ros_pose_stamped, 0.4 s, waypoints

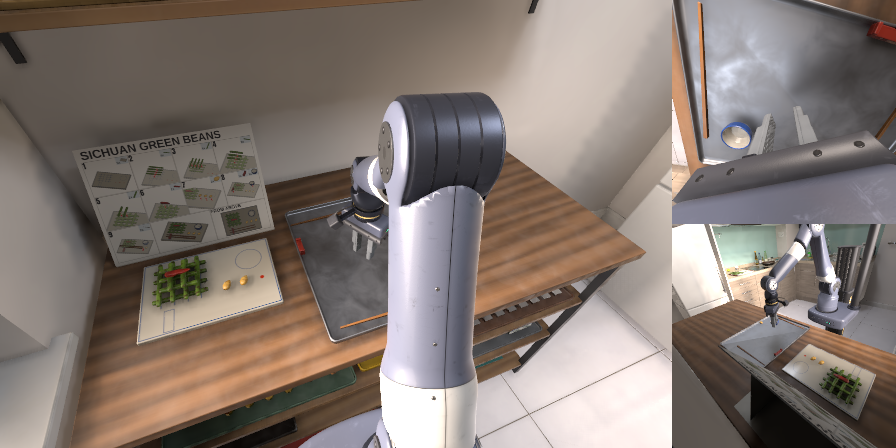R 497 -93 78, 0 0 -100, 85 52 0, 29. Base. Camera 19 129 674, 68 -22 -70, -30 -95 0
pose: {position: {x: 0.4973, y: -0.0928, z: 0.0784}, orientation: {x: -0.488, y: -0.873, z: 0.000, w: 0.002}}
gripper: {position: 0.0292}
base: {forward: 0.0000, left: 0.0000, turn_left: 0.000}

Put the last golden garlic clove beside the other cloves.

pose: {position: {x: 0.4748, y: -0.2507, z: 0.0703}, orientation: {x: -0.607, y: -0.795, z: 0.003, w: 0.004}}
base: {forward: 0.0001, left: 0.0001, turn_left: 0.000}
